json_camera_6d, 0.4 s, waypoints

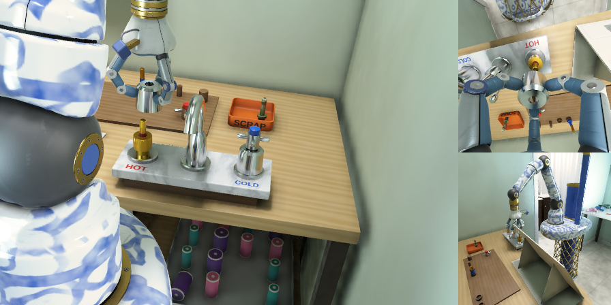R -145 -102 831, -10 84 53, -65 -45 61, 40, tips 0 -30 133, 24 13 132, -23 13 132. Base. Camera 1372, 10 -85 -52
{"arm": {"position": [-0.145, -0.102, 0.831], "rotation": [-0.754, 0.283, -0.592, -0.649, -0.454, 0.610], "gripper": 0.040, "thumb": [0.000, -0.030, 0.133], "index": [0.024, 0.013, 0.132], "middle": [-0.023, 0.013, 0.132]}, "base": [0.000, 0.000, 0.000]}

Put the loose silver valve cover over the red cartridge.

{"arm": {"position": [-0.157, -0.066, 0.833], "rotation": [-0.782, 0.264, -0.565, -0.616, -0.466, 0.635], "gripper": 0.025, "thumb": [0.000, -0.023, 0.131], "index": [0.013, 0.008, 0.127], "middle": [-0.012, 0.007, 0.127]}, "base": [0.000, 0.000, 0.000]}
